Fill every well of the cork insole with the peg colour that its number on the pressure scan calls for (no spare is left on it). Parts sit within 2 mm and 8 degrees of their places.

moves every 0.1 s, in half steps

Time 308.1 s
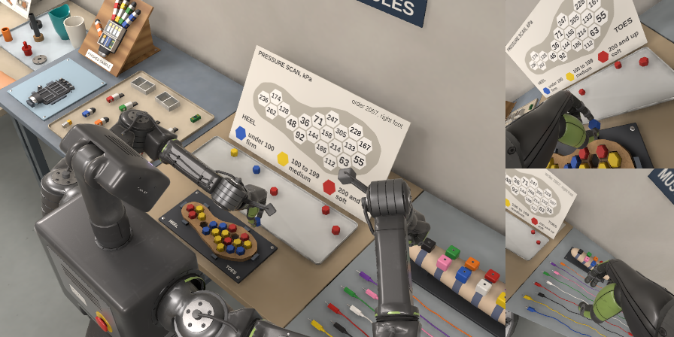C545 R559753443486598490570518569038t515521624i524573625m506573625r490540566l479539559e542732361 L486826524500600501454501411007t515469625i516438626m506456569r490459561l479460555e414763543

L394498514499524501500e389480528
L394500514499524501500e381474521
L397500514497524500500e377476509
L405500514497522500500e381476499
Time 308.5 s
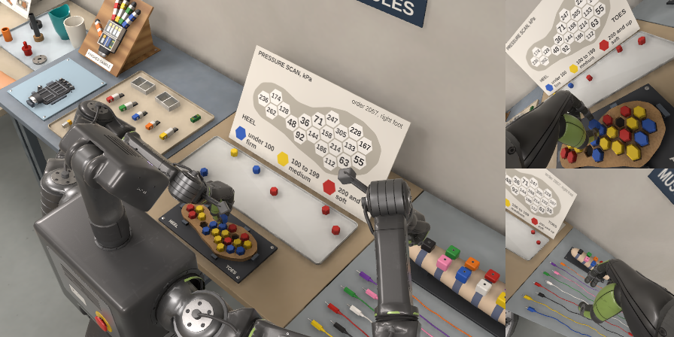C545 R559753443486598490570518569038t515521624i524573625m506573625r490540566l479539559e542732361 L464826528500600500439500421007t515469625i516438626m506456569r490459561l479460555e388758547

L420502511500518500500e399480491
L441504509500514500500
L462510505500510500500
L482516502
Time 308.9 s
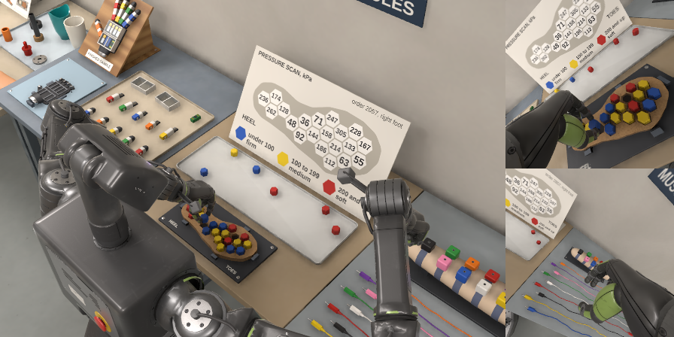C545 R558753443486598490570518569038t515521624i524573625m506573625r490540566l479539559e542732361 L453828529500600500431500427007t515469625i516438626m506456569r490459561l479460555e371755545

L494520500t502494498
L499518501
L499516499
L499510499
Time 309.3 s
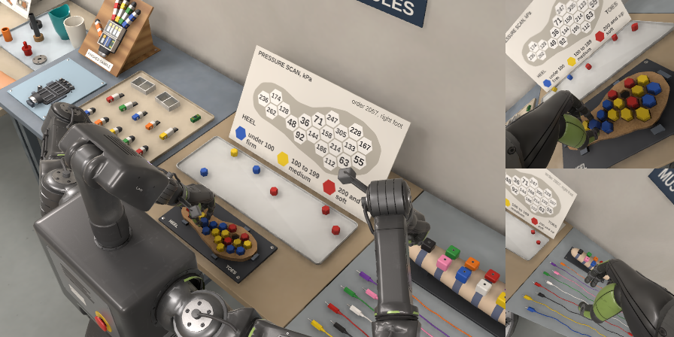C545 R559753443486598489570518569038t515521624i524573625m506573625r490540566l479539559e542732361 L453831529500600500431500427007t516469624i516438626m506456569r490459561l479460555e371757545

L499504499
hold
hold
hold
hold
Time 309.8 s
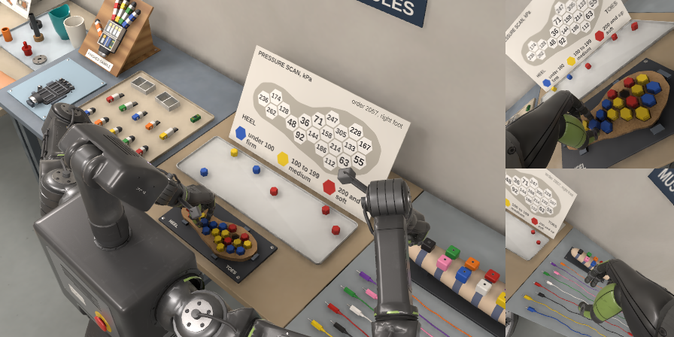C545 R558753443486598490570518569038t515521624i524573625m506573625r490540566l479539559e542732361 L453832529500600500431500427007t516469624i516438626m506456569r490459561l479460555e371757545

L499500499
hold
hold
L497500500500502500500t500495500i501505499
